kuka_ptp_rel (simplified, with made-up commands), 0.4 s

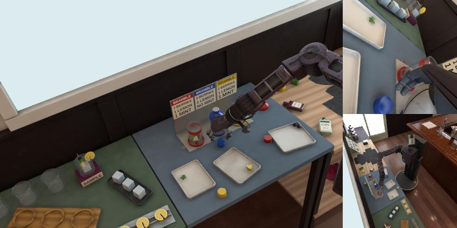R joints 92 22 -124 85 -123 29 -138, 582 -22 42, 12 -12 -98, 71 70 0, 42, tips 13 12 104, 20 67 105, 6 67 105, -8 33 55, -18 33 50. Torso joints 554. Base. Camera -58 633 966, 63 -44 -64, -66 -74 -14

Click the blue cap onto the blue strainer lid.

PTP_REL {A1 -3.34, A2 -0.76, A3 0.32, A4 -2.63, A5 -2.92, A6 -1.11, A7 0.96}
GRIP(42.3)
